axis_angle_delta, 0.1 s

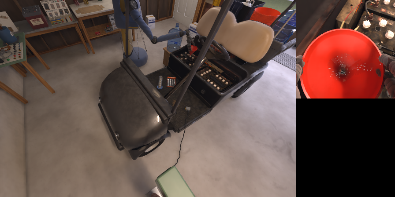R 1096 -371 655, 52 -29 -80, -48 -88 1, 145, tips 0 -92 176, 15 76 179, -15 75 179. Base. Camera 685 -2346 1822, -10 58 -81, 99 16 0

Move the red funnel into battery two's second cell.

position: 0.0 0.0 0.0; rotation: 0.91 -0.40 -0.01 0.2; gripper: 13.0; thumb: 0.0 0.7 0.3; index: 0.0 -0.9 0.2; middle: 0.0 -0.6 0.1
base: 0.0 0.0 0.0
